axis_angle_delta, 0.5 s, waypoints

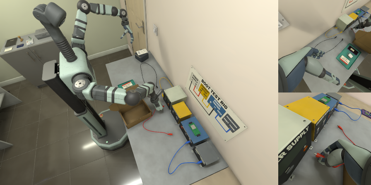R 553 -310 49, 43 26 -87, -9 -94 -32, 2, tips 13 28 105, 13 49 106, 6 37 54, -9 35 48. L 473 250 372, -61 -42 -67, -79 23 57, 81, tips 13 10 103, 18 -89 104, 3 -89 105, -11 -90 102. Base. Camera 273 -797 1034, 13 58 -81, 93 -34 -10

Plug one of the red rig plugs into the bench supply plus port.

right position: -0.5 0.1 0.2; rotation: -0.03 0.91 -0.42 4.9; gripper: 0.0; thumb: 0.1 0.9 -0.2; index: 0.1 -0.8 -0.3; middle: 0.0 0.0 0.0; ring: 0.0 0.0 0.0
left position: 0.0 0.0 0.0
base: 0.0 0.0 0.0
